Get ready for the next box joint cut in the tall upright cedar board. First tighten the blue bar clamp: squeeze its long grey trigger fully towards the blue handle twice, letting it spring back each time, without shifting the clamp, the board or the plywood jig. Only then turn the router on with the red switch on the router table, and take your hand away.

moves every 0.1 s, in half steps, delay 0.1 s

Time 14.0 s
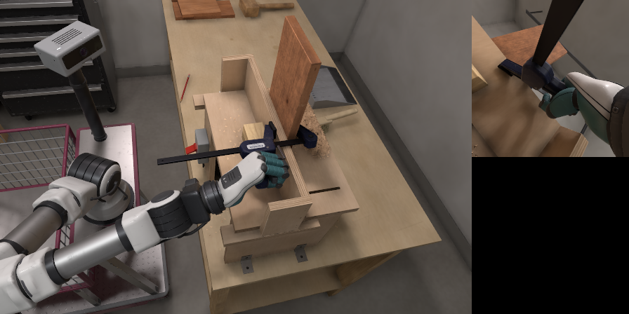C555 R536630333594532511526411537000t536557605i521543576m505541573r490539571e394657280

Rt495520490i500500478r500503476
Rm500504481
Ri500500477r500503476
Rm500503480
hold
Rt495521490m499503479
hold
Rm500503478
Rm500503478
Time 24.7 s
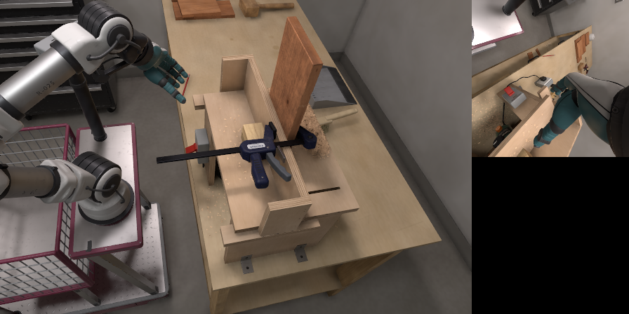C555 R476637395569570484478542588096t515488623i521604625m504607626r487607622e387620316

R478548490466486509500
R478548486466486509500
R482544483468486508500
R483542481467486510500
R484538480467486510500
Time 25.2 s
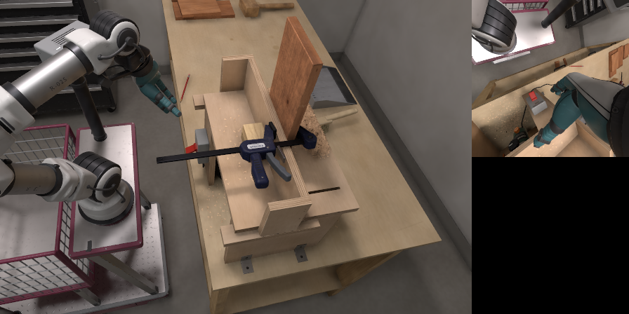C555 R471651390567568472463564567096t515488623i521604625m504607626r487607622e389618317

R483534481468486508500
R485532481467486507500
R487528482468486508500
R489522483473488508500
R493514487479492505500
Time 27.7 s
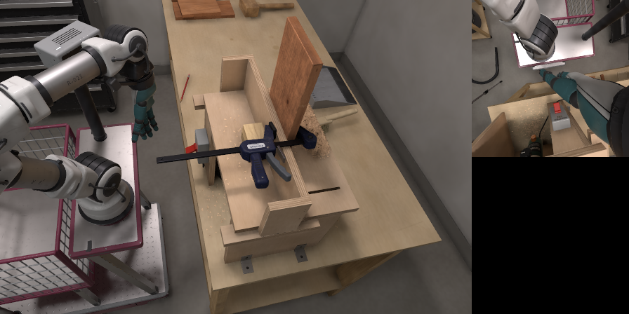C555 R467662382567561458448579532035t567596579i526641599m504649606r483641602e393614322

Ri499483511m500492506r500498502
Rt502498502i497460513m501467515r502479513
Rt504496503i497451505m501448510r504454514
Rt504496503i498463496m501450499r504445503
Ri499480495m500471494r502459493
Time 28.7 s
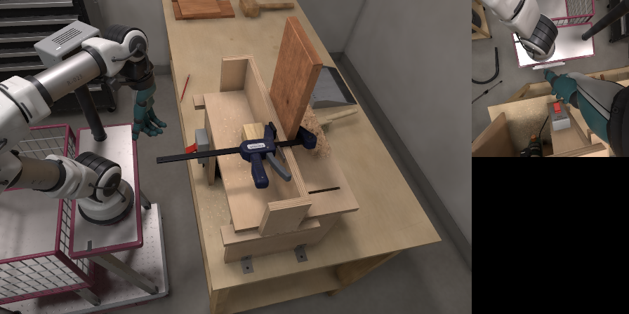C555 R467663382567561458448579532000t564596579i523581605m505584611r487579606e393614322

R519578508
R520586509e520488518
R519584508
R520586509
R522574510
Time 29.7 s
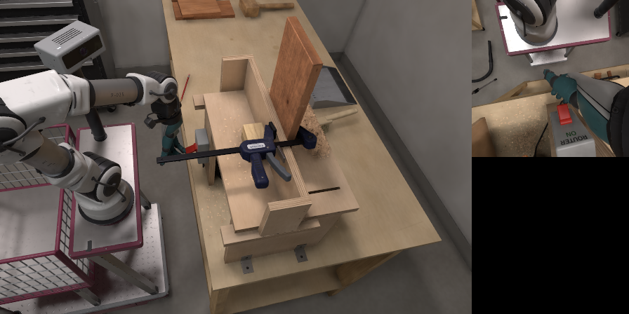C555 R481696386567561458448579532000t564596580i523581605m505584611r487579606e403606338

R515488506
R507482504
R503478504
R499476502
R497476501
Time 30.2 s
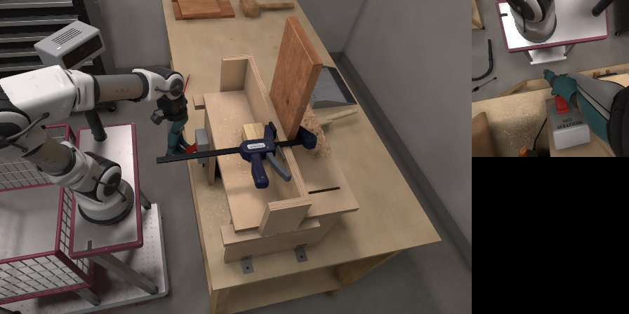C555 R485692387567561458448579532000t564596580i523581605m505584611r487579606e404605340

R497476501500500500500
R496478503
R496480503r501496499
R497484501r501494498
hold
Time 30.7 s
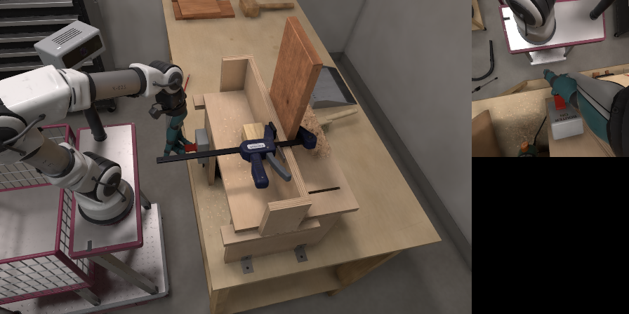C555 R484688387567562458447579532000t564596580i523581605m505585611r486583607e403606338

Rr501494499
Rr501494499
R498496499r501493499
R490496497
R476494494r501492499
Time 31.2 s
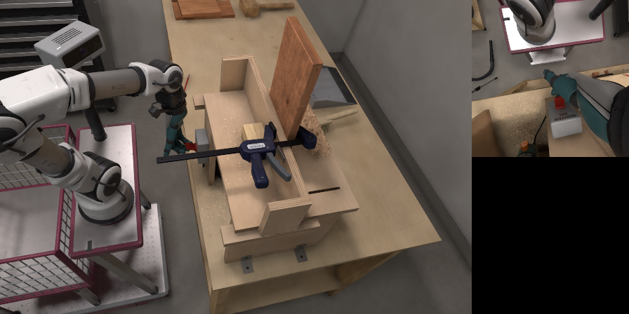C555 R484687387567562458448579532000t564596580i523581605m505584611r487581606e403606338

R460488490
R446480486e477524446
R438462484
R441438486r500500499
R444422490r499504501
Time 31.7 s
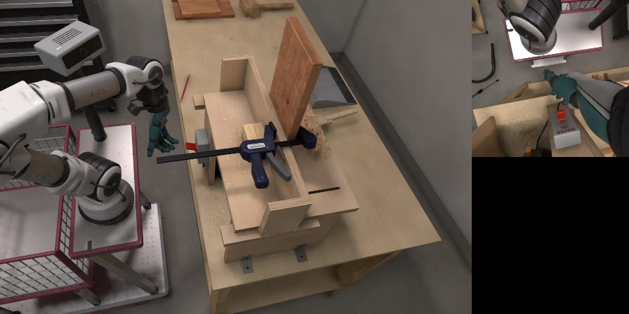C555 R472681384567561459448579532000t564596580i523581605m505584611r488573605e398611327

R448418490r499505501
R447418489
R447416489
R450422491
R458438493
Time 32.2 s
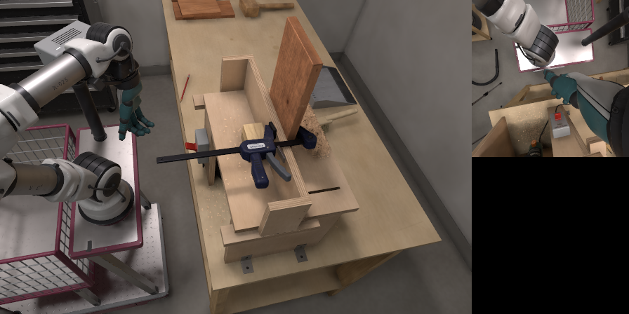C555 R458659381567562459448579532000t564596580i523581605m505584611r487578606e391618317

R471458495
R485478499
hold
hold
hold
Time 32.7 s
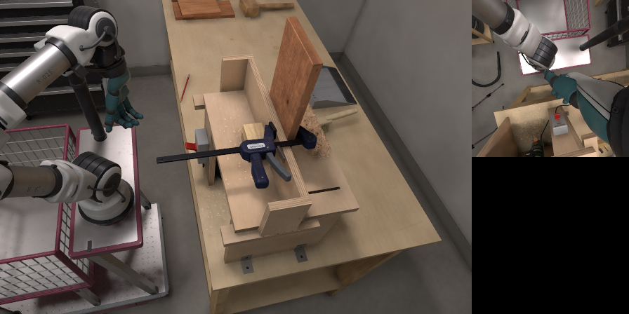C555 R454652380567562459448579532000t564596580i523581605m505584611r487578606e389619316

hold
hold
hold
hold
hold
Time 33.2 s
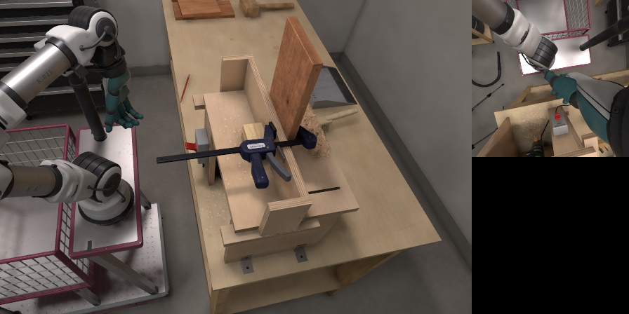C555 R454652380567562458448579532000t564596580i523581605m505584611r487578606e389619316

hold
hold
hold
hold
hold
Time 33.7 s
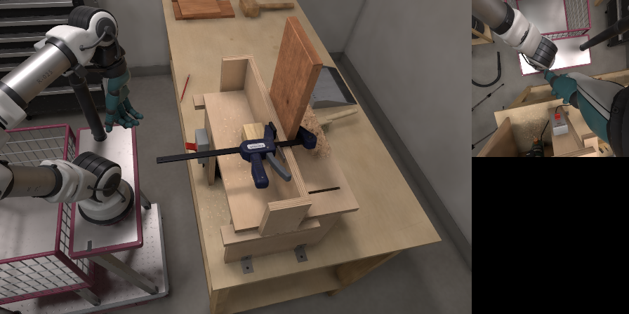C555 R454652380567562458448579532000t564596580i523581605m505584611r487578606e389619316

hold
hold
hold
hold
hold
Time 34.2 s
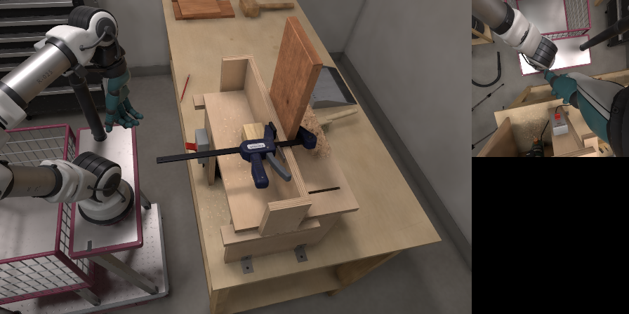C555 R454652380567562458448579532000t564596580i523581605m505584611r487578606e389619316

done
